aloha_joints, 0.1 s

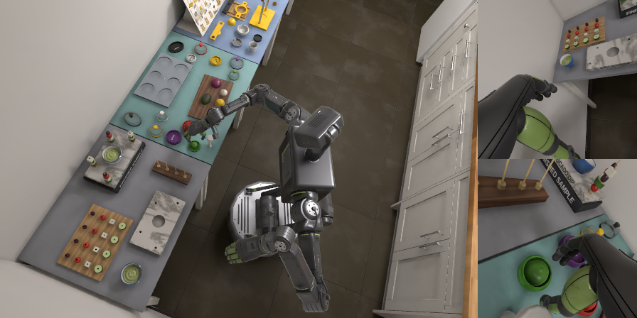R joints 36 51 -43 106 42 -66 32, 510 -248 60, 0 0 -100, 98 19 0, 56, tips 15 11 124, 24 82 125, 7 82 125, -10 41 60, -22 39 55. L joints 107 93 -55 133 -83 105 -131, 293 369 386, 0 -1 -100, -98 -19 0, 96, tips 15 12 123, 21 -106 124, 4 -106 125, -13 -107 122, -28 -104 102. Torso joints 430. Base. Camera 459 551 1593, -11 -41 -91, -99 -1 12
[1.864, 1.625, -0.956, 2.315, -1.456, 1.829, -2.284, 1.00, 0.015, 0.012, 0.123, 0.021, -0.106, 0.124, 0.004, -0.106, 0.125, -0.013, -0.107, 0.122, -0.028, -0.104, 0.102, 0.622, 0.891, -0.756, 1.857, 0.730, -1.144, 0.555, 0.59, 0.015, 0.011, 0.124, 0.024, 0.082, 0.125, 0.007, 0.082, 0.125, -0.010, 0.041, 0.060, -0.022, 0.039, 0.055, 0.430, 0.000, 0.000, 0.000]

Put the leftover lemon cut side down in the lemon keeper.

[1.863, 1.626, -0.956, 2.316, -1.457, 1.829, -2.284, 1.00, 0.015, 0.012, 0.123, 0.021, -0.106, 0.124, 0.004, -0.106, 0.125, -0.013, -0.107, 0.122, -0.028, -0.104, 0.102, 0.569, 1.045, -0.713, 1.892, 0.873, -1.051, 0.468, 0.59, 0.015, 0.011, 0.124, 0.024, 0.083, 0.125, 0.006, 0.083, 0.125, -0.010, 0.040, 0.065, -0.022, 0.039, 0.057, 0.430, 0.000, 0.000, 0.000]
